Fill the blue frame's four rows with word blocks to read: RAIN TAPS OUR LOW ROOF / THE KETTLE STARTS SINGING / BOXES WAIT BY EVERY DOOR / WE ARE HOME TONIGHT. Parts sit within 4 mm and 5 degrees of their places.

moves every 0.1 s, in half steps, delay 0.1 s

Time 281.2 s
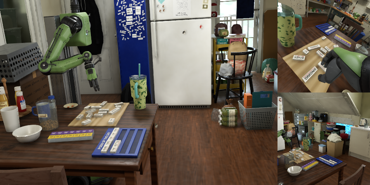C516 R419633741515597520513518403033t515523624i524570625m507571625r490540566e335592744

R546512600525482484500
R544506596522478485500
R535502584516472490500
R505504539502472501500
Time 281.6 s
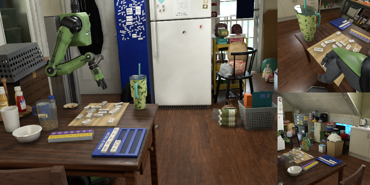C516 R428634762519590538529532410033t515523624i524570625m507571625r490540566e338603767

R472508488487476513500
R447508445477482523500
R442504426473486524500
R442498416472490526500
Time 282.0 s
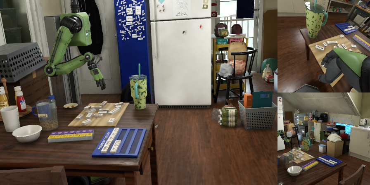C516 R419636756502596529541525412033t515523624i524570625m507571625r490540566e335600762

R447490412470492525500
R450480409469494524500
R455474406467494522500
R462468406465492521500
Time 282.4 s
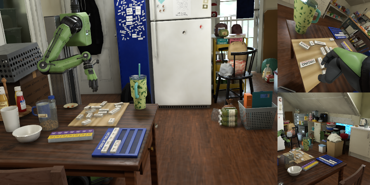C516 R410633739487599510542515411033t515523624i524570625m507571625r490540566e332591745

R471464405465490518500
R480462403465488515500
R494468401467484512500
R510484403472478506500
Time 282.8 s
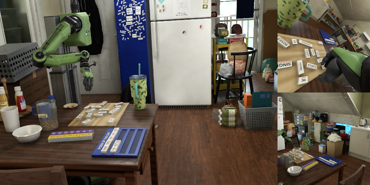C516 R404626718475596485548498412033t515523624i524570625m507571625r490540566e333574724

R524504412482472501500
R527528434497470498500
R524548460509472495500
R514560483522474492500
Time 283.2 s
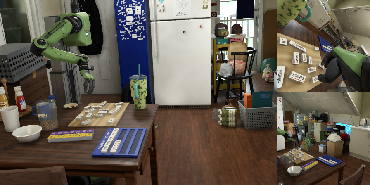C516 R408629702479594472564491424033t515523624i524570625m507571625r490540566e341553708

R505566497527478491500
R496568505530482491500
R490564513533486491500
R485550516530488491500
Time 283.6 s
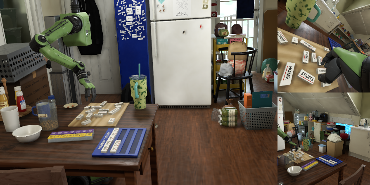C516 R409643702488599488574501433033t515523624i524570625m507571625r490540566e342547706

R486536514523492493500
R493520509514496496500
hold
R499500502
